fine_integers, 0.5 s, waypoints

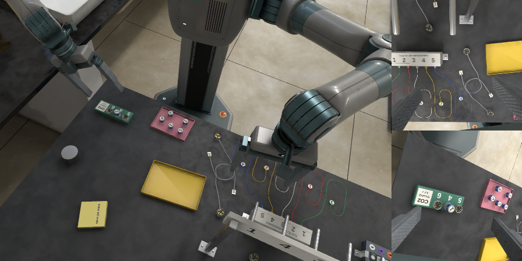R 467 -254 136, -2 48 -88, -2 88 48, 128. L 675 272 264, 0 0 -100, 0 -100 0, 128. Base. Camera 981 108 874, -53 -3 -85, -24 96 12
46680,-25434,13570,466,-30269,-7775,12800,67487,27240,26431,-31410,-9,36,12800,0,0,0

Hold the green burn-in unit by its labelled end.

46433,-26108,10404,-9431,-27020,-8068,12800,67481,27248,26396,-31412,-13,21,12800,-11,7,0
